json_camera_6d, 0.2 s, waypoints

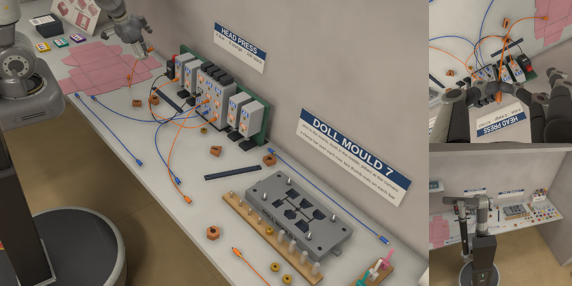R -259 -341 1555, 28 45 85, -19 -84 51, 0, tips 0 -14 159, 30 101 173, 0 6 162, -30 100 173. Base. Camera 1107, 6 -75 -66
{"arm": {"position": [-0.259, -0.341, 1.555], "rotation": [-0.940, 0.308, 0.147, -0.194, -0.837, 0.512], "gripper": 0.000, "thumb": [0.000, -0.014, 0.159], "index": [0.030, 0.101, 0.173], "middle": [0.000, 0.006, 0.162], "ring": [-0.030, 0.100, 0.173]}, "base": [0.000, 0.000, 0.000]}

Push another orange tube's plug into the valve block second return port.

{"arm": {"position": [-0.237, -0.306, 1.548], "rotation": [-0.934, 0.349, 0.070, -0.275, -0.833, 0.480], "gripper": 0.000, "thumb": [0.000, 0.006, 0.145], "index": [0.030, 0.101, 0.173], "middle": [0.000, -0.024, 0.138], "ring": [-0.030, 0.101, 0.173]}, "base": [0.000, 0.000, 0.000]}
